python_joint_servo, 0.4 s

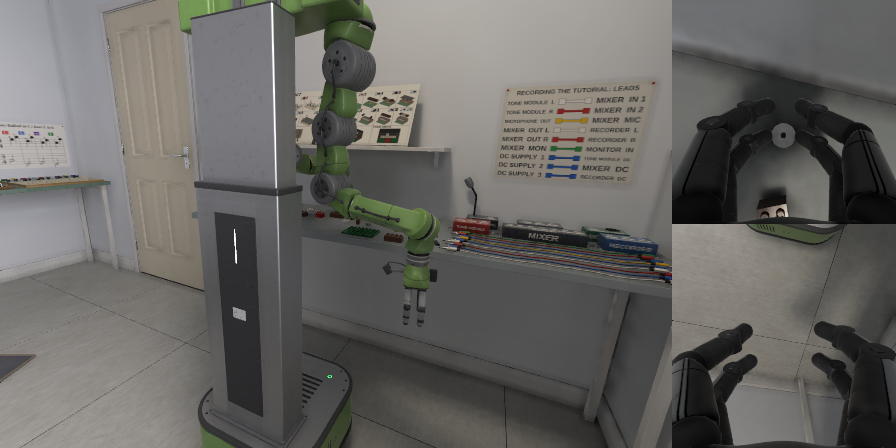R joints 101 -16 1 99 149 100 36, 36 -435 660, 0 0 -100, 98 22 0, 60, tips 18 -38 147, 18 38 147, -18 38 147, -18 -38 147. L joints -19 12 37 39 141 68 -71, 688 69 816, 57 12 -82, 22 -98 0, 17, tips 19 17 146, 18 -16 146, -18 -20 147, -18 19 147. Torso joints 730. Base. Camera -763 -577 1107, 87 42 -24, 44 -90 2
right.servo_j([1.762, -0.282, 0.010, 1.724, 2.606, 1.748, 0.622])
right.gripper.move(0.060)
right.move_thumb(0.018, -0.038, 0.147)
right.move_index(0.018, 0.038, 0.147)
right.move_middle(-0.018, 0.038, 0.147)
right.move_ring(-0.018, -0.038, 0.147)
left.servo_j([-0.331, 0.217, 0.640, 0.678, 2.452, 1.195, -1.239])
left.gripper.move(0.017)
left.move_thumb(0.019, 0.017, 0.146)
left.move_index(0.018, -0.016, 0.146)
left.move_middle(-0.018, -0.020, 0.147)
left.move_ring(-0.018, 0.019, 0.147)
torso.move(0.730)
base.move(0.000, 0.000, 0.000)

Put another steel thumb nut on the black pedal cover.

right.servo_j([1.761, -0.282, 0.009, 1.724, 2.606, 1.747, 0.624])
right.move_thumb(0.018, -0.039, 0.147)
left.servo_j([-0.353, 0.118, 0.707, 0.779, 2.385, 1.190, -1.208])
left.gripper.move(0.020)
left.move_thumb(0.019, 0.018, 0.147)
left.move_index(0.018, -0.018, 0.147)
left.move_middle(-0.018, -0.015, 0.146)
left.move_ring(-0.018, 0.016, 0.147)
